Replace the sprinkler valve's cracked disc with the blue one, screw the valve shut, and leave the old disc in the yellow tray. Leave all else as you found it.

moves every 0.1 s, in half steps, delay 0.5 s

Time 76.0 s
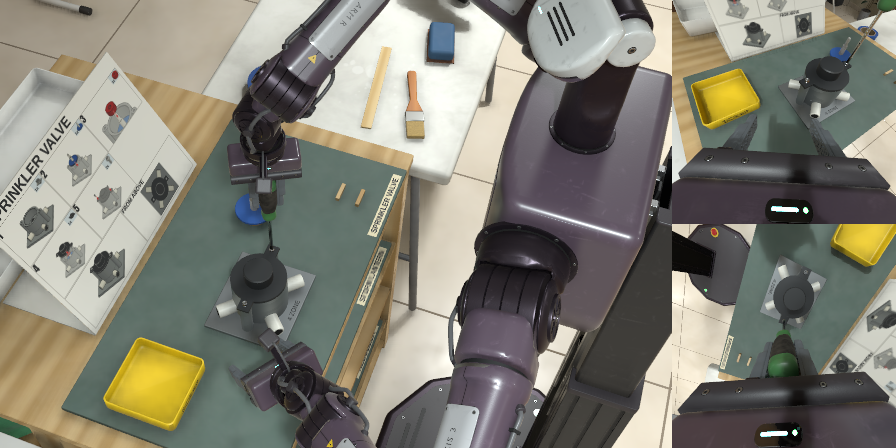C554 R473799476500600501403500476029e530691511 L469829420456564563582499557076e525745316

R505498503500602502500
R502498500500602500500
R502498498500602500500
R504498499500602500500
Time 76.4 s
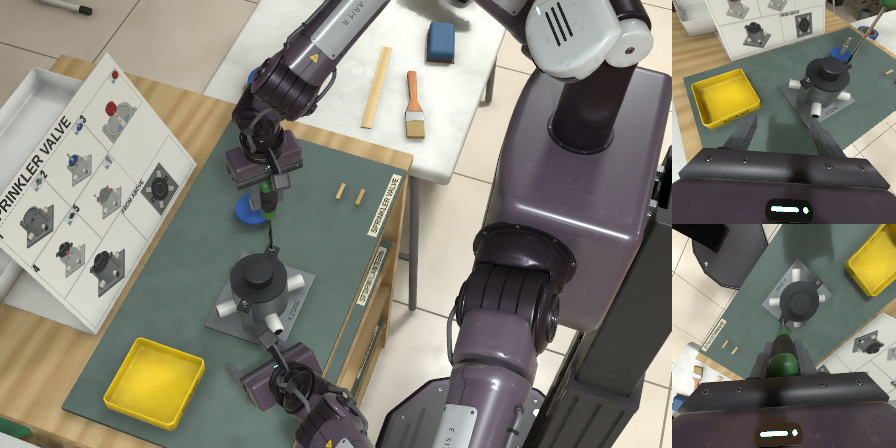C554 R472798475500600500407500464029e531690511 L469829420456564563582499557076e525745316

R503498503500602500500
R502500502500602500500e492524507
R502500500500604500500
R502498500500604500500e493520505
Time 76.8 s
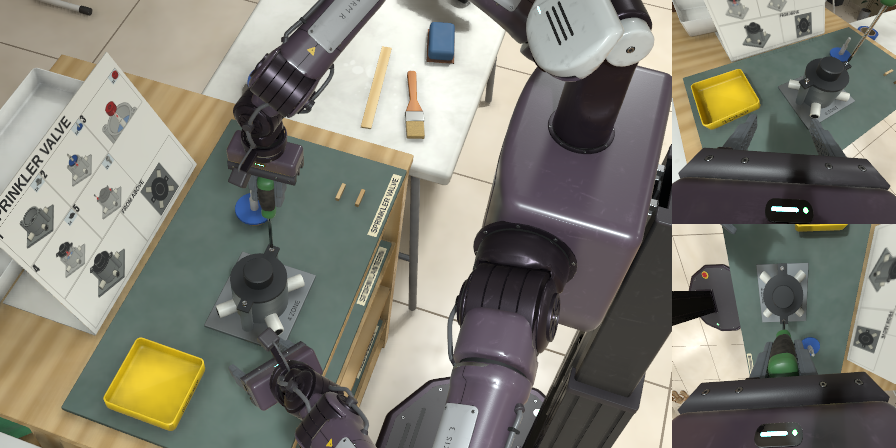C554 R473798476500600500408500539029e529696517 L469828420456564563582500557076e525745316

R504498501500604500500
R504498501500604500500e496508499
R504500501500602500500
R502498500500602500500e499500496
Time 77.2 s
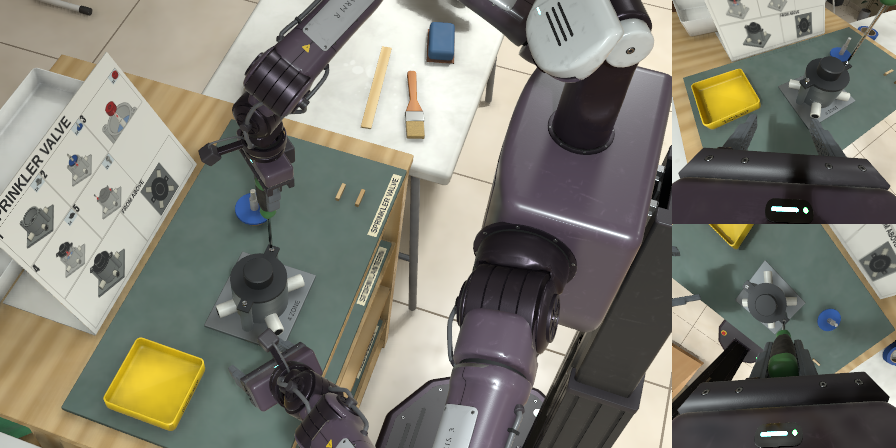C554 R473798476500600500462500592029e528701520 L469829420456564563582499557076e525745316

R502498500500604500500e499500496
R502498500500604500500e499498496
R504498501500602500500e498500498
R504498501500602500500e499498496
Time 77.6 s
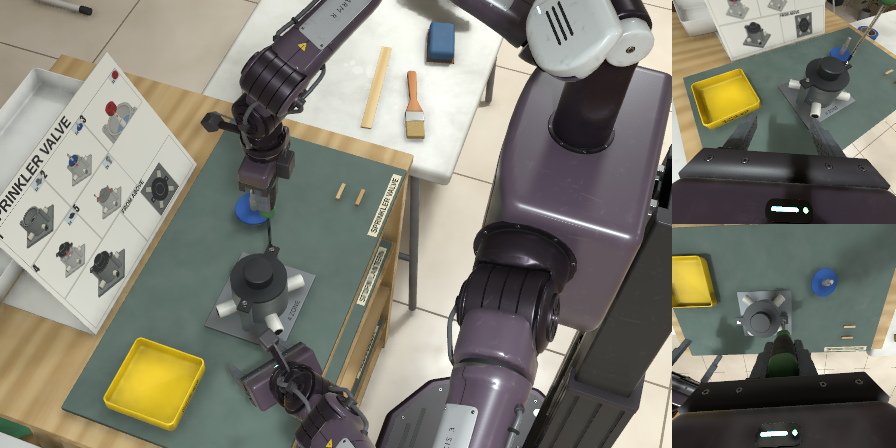C554 R473798476500600500539500592029e527705522 L469829420456564563582499557076e525745316

R504498501500604500500e498502498
R504498501500604500500e498500498
R504498501500604500500e498504500
R502498500500602500500e498502498
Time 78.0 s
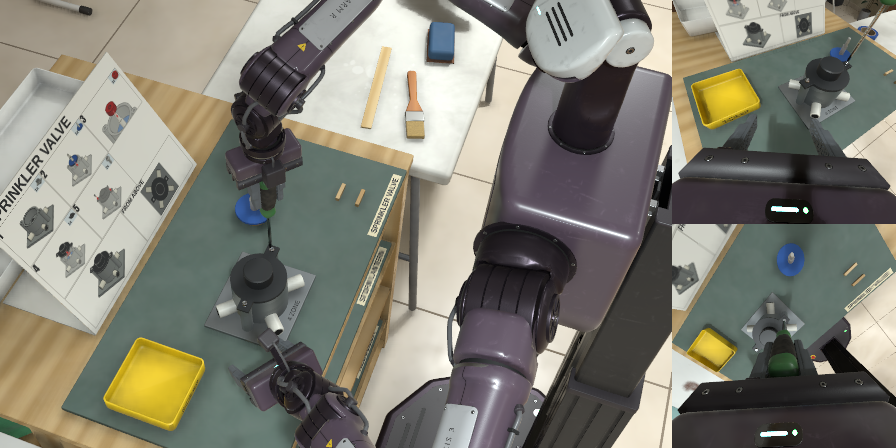C554 R472798476500600500593500538029e527705521 L469829420456564563582499557076e525745316

R502500502500596500500
R502508500500560500500
R504516501500514500500
R506510501500458502500e500490492
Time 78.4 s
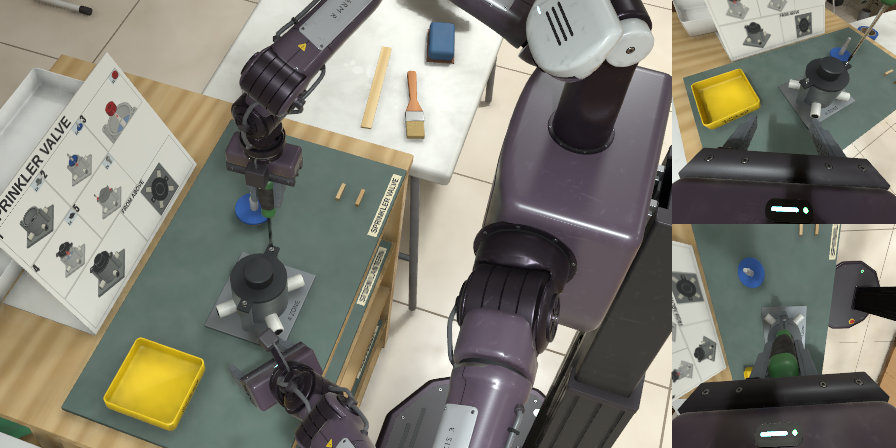C554 R473798475500600500596500471029e527705521 L469829420456564563582499557076e525745316

R506504501500416502500e503478488
R503504503500400500500
R503504503500396500500
R503504503500394500500
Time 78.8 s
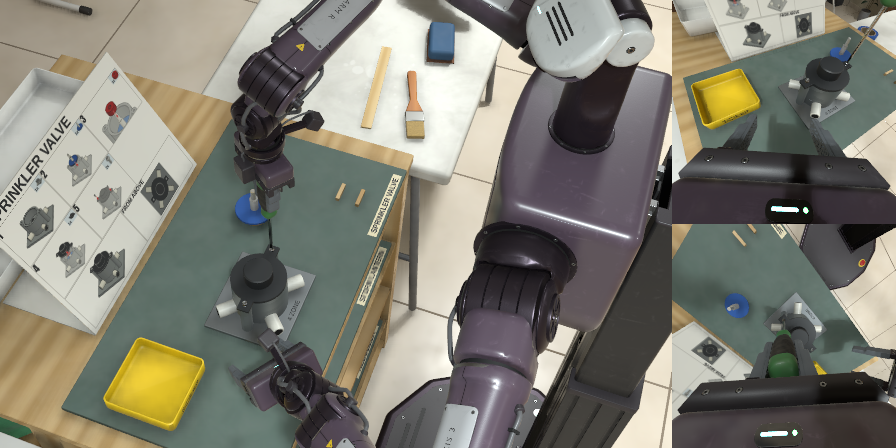C554 R472798475500600500550500414029e527707522 L469829420456564563582499557076e525745316

R502504500502394500500
R502504500502394500500
R503504503500394502500
R503504503500394502500e506474481
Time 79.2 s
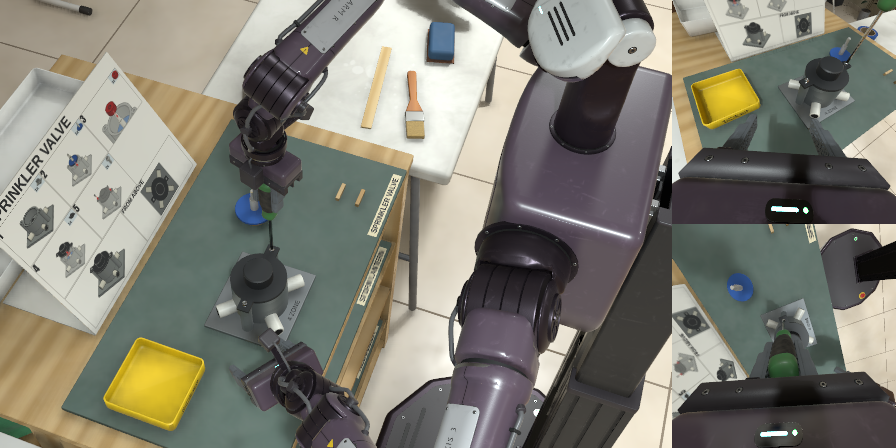C554 R473799475500600500585500448029e527704520 L469829420456564563582500557076e525745316

R503504503500394502500
R502504502500394502500
R502504502500394502500e499488484
R502504498502394502500e498498491
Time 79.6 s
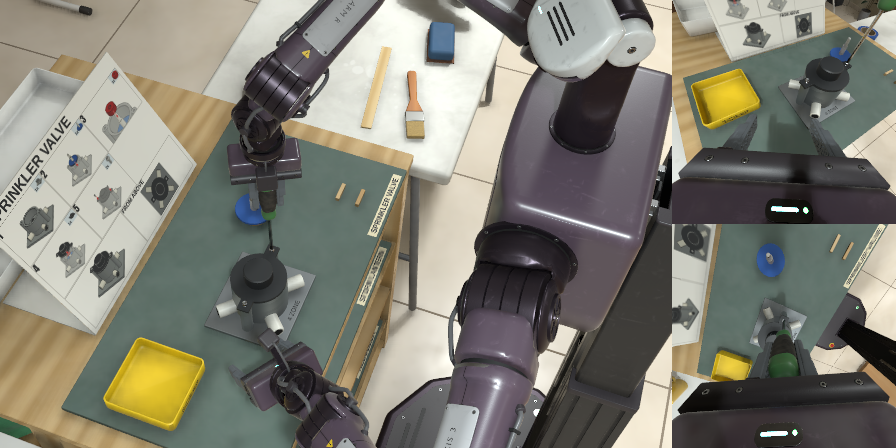C554 R473799475501600500597499524029e528699517 L469829420456564563582500557076e525745316

R502504500500394502500e497504497
R502504502498394502500e498504502
R502504502498396502500e498504502
R502504498500394502500e498504500
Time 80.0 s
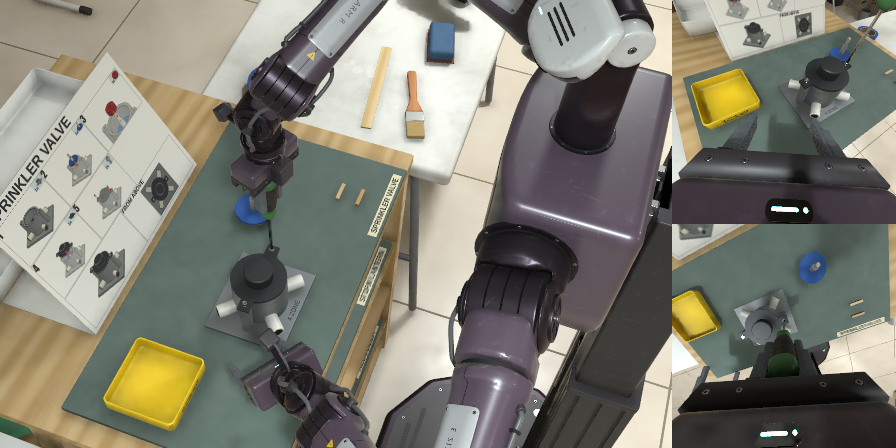C554 R473799476501600500552500585029e530693513 L469829420456564563582500557076e525745316

R502504498500394502500e498504500
R504504501498394502500e500502502
R504504501498394502500e500502502
R502504500498394500500e498506502
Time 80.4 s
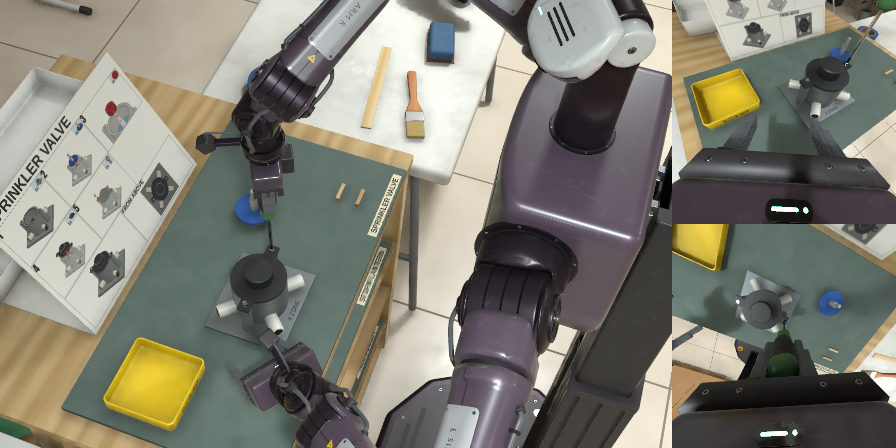C554 R473799476501600500476500597029e530692512 L469829420456564563582499557076e525745316

R502504500498394500500e495510503
R502504500498394500500
R502504500498402500500
R502504498500438500500
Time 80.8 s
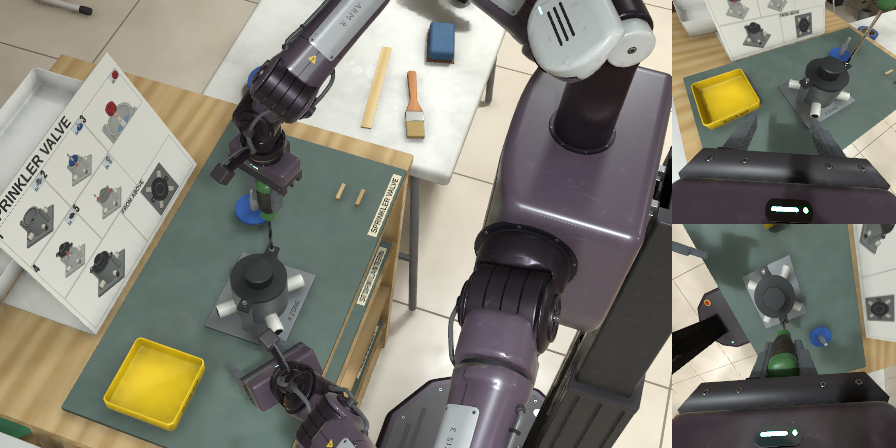C554 R473799476500600501415500552029e530692512 L469829420456564563582499557076e525745316

R505504497
R504504499
hold
R504502501
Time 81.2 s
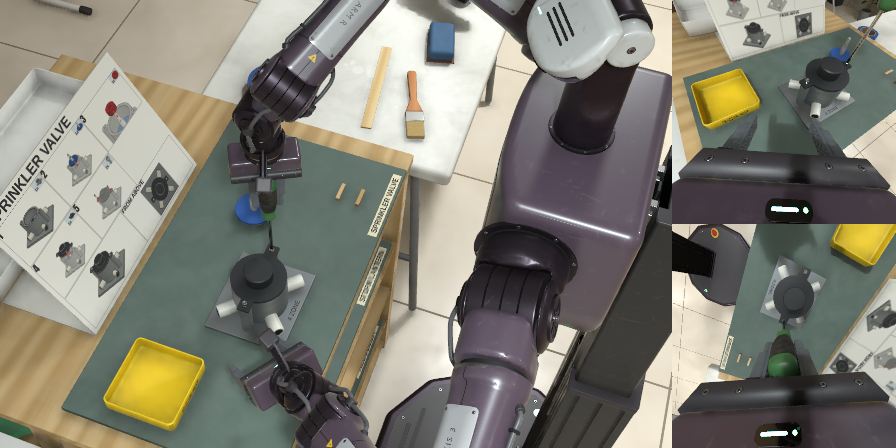C554 R473799476500600501401500486029e530691511 L469829420456564563582499557076e525745316

R506496501498498502500
R506488501498504502500
R504486501498542500500
R503492503498582500500
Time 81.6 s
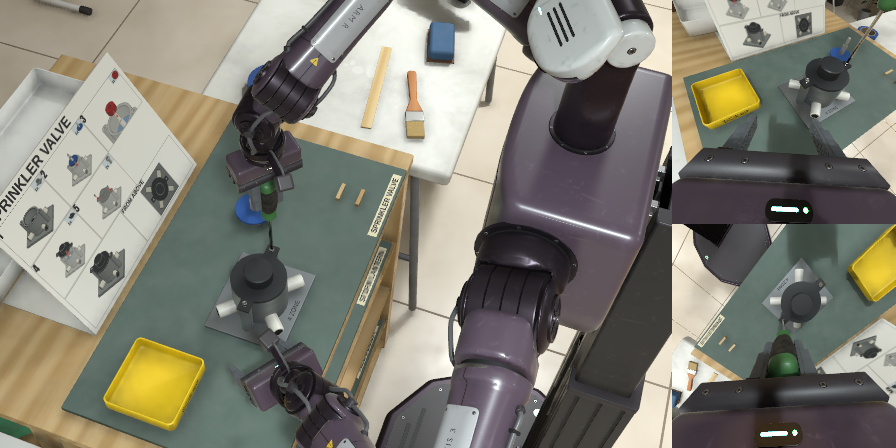C554 R472799476500600501413501452029e530689509 L469829420456564563582499557076e525745316

R502498500500600500500
R504500501500604500500
R502498500500604500500
R502498500500602500500
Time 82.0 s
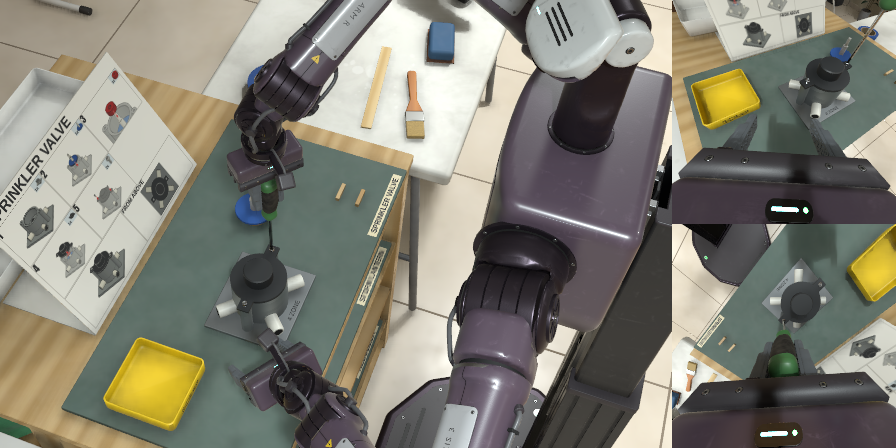C554 R473798476499600500412500452029e531689510 L469829420456564563582499557076e525745316

R502498500500602500500
R506498501500602502500
R506498501500602502500
R504500501500604500500
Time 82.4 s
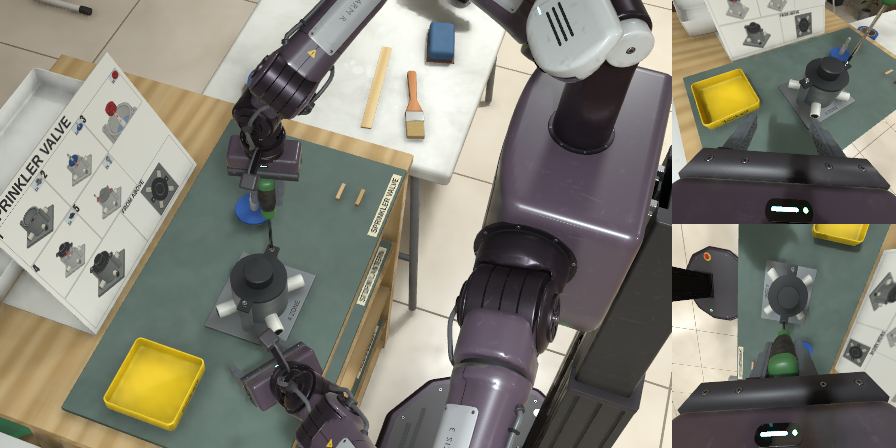C554 R473798476500600500402500520029e530694515 L469829420456564563582499557076e525745316

R503500503498604500500
R502500500500602500500e496512501
R502498500500602500500e495500493
R502496500500604500500e498494491
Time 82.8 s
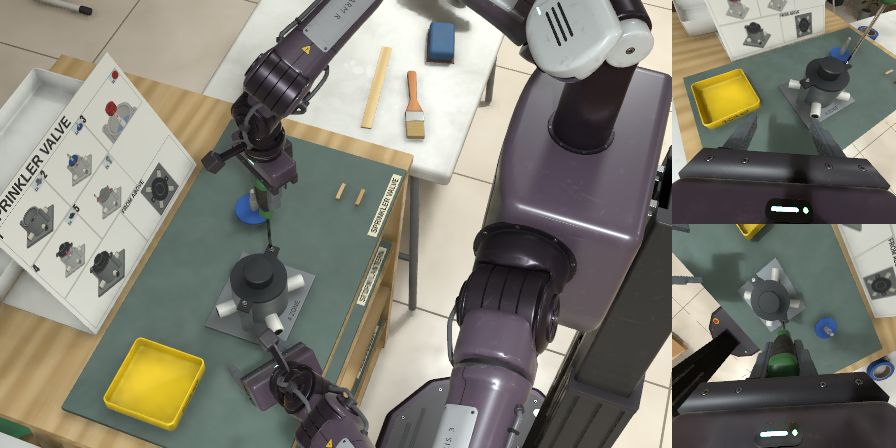C554 R473797476500600500445500583029e528700519 L469829420456564563582499557076e525745316

R504498501500604500500e498502498
R504498501500602500500e499500496
R502498500500602500500e497506497
R502498500500604500500e497502495
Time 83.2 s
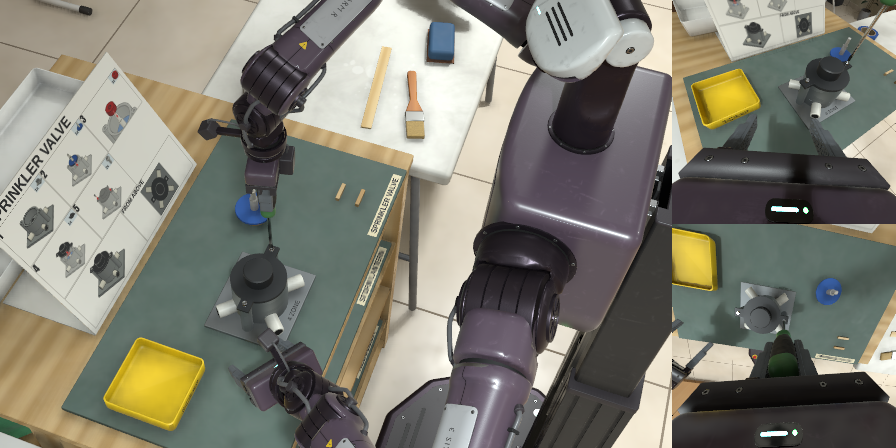C554 R473798476500600500510500599029e527705522 L469829420456564563582499557076e525745316

R504500501500604500500e498502498
R504498501500604500500e498500498
R504498501500604500500e498500498
R502498500500602500500e499498496
